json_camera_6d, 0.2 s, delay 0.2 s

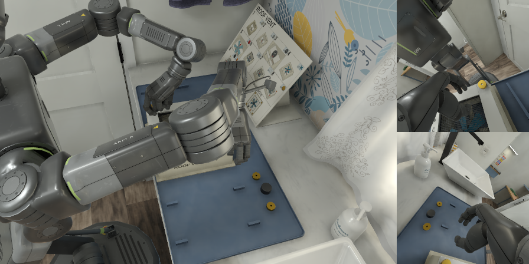R 112 58 873, -2 68 73, 12 73 -67, 32, tips 15 23 124, 24 70 126, 6 70 125, -10 40 66, -21 39 59. L -123 -77 995, -2 68 73, 89 -33 32, 33, tips 15 -23 124, 24 -71 126, 6 -71 125, -10 -40 66, -22 -39 60. Base. Camera 822, 2 -68 -74
{"right": {"position": [0.112, 0.058, 0.873], "rotation": [0.993, -0.073, 0.092, 0.116, 0.729, -0.675], "gripper": 0.032, "thumb": [0.015, 0.023, 0.124], "index": [0.024, 0.070, 0.126], "middle": [0.006, 0.070, 0.125], "ring": [-0.010, 0.040, 0.066], "little": [-0.021, 0.039, 0.059]}, "left": {"position": [-0.123, -0.077, 0.995], "rotation": [-0.461, -0.653, 0.600, 0.887, -0.327, 0.325], "gripper": 0.033, "thumb": [0.015, -0.023, 0.124], "index": [0.024, -0.071, 0.126], "middle": [0.006, -0.071, 0.125], "ring": [-0.010, -0.040, 0.066], "little": [-0.022, -0.039, 0.060]}, "base": [0.000, 0.000, 0.000]}

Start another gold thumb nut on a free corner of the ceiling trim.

{"right": {"position": [0.112, 0.059, 0.872], "rotation": [0.993, -0.073, 0.092, 0.116, 0.730, -0.674], "gripper": 0.032, "thumb": [0.015, 0.023, 0.124], "index": [0.024, 0.070, 0.126], "middle": [0.006, 0.070, 0.125], "ring": [-0.010, 0.040, 0.066], "little": [-0.021, 0.040, 0.060]}, "left": {"position": [-0.122, -0.076, 0.995], "rotation": [-0.461, -0.655, 0.599, 0.887, -0.327, 0.324], "gripper": 0.032, "thumb": [0.015, -0.023, 0.124], "index": [0.024, -0.071, 0.125], "middle": [0.006, -0.071, 0.125], "ring": [-0.010, -0.040, 0.065], "little": [-0.021, -0.039, 0.059]}, "base": [0.000, 0.001, -0.217]}
